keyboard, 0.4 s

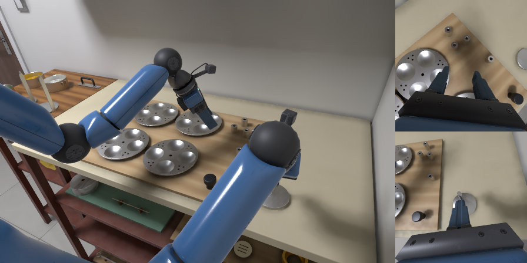R 146 440 457, 20 80 57, 94 0 -33, 0. L 8 448 711, 46 88 9, 19 1 -98, 56. Base. Camera 550, -4 57 82, 100 7 0

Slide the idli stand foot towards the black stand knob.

R> z42 B 1 0 0.1
